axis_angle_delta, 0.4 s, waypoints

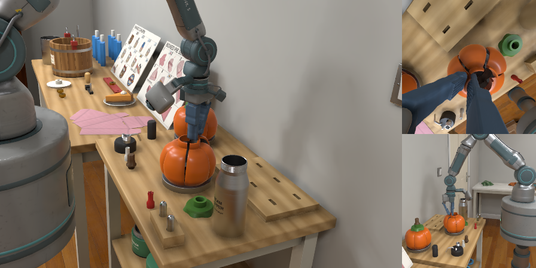R 521 125 144, -1 1 -100, -82 -57 0, 7. Base. Camera 129 -902 622, 34 85 -40, 93 -35 5

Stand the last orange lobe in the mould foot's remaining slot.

position: 0.0 0.0 -0.9; rotation: 0.45 0.89 -0.05 0.4; gripper: 0.0
base: 0.0 0.0 0.0
